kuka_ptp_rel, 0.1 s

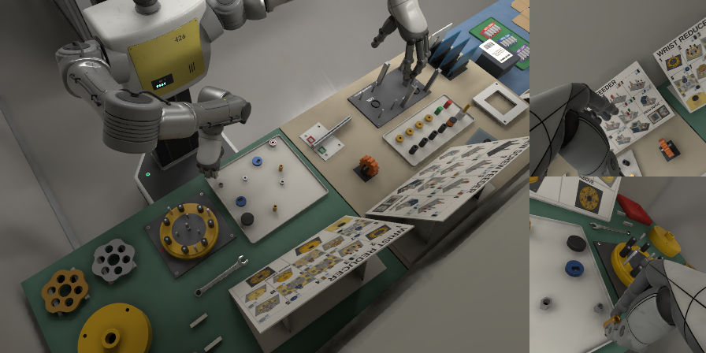R joints 114 27 -106 120 -94 87 -19, 427 -54 48, 0 0 -100, 66 -75 0, 0, tips 16 38 134, 17 61 136, 7 47 74, -11 43 66. L joints 80 83 -34 110 88 -98 46, 591 382 404, 0 0 -100, -100 0 0, 104, tips 9 10 133, 25 -112 135, 7 -113 135, -11 -113 131. Torso joints 645. Base. Camera 915 -279 1025, -35 31 -88, 60 80 4

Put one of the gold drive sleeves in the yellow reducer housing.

R: PTP_REL {A1 1.50, A2 2.17, A3 1.02, A4 0.23, A5 1.87, A6 0.84, A7 -1.86}
R: GRIP(0.2)
R: SET_ring({ring_x 0.0, ring_y 1.0, ring_z -1.2})
